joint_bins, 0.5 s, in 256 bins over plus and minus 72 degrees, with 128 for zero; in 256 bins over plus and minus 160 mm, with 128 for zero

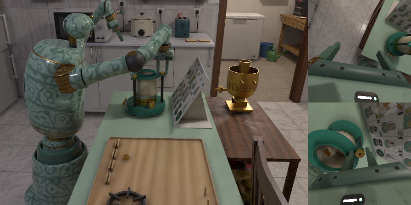R joints 121 13 -82 66 -131 134 118, 600 -70 233, 0 0 -100, 93 -37 0, 34. L joints 162 74 -94 121 162 -136 100, 415 342 346, 42 0 -91, -1 -100 0, 110. Torso joints 178. Base. Camera 272 -1500 705, 18 90 -41, 98 -19 1

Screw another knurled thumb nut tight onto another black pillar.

135 128 115 128 146 116 34 79 128 128 128 128 128 128 128 255 128 128 128 128
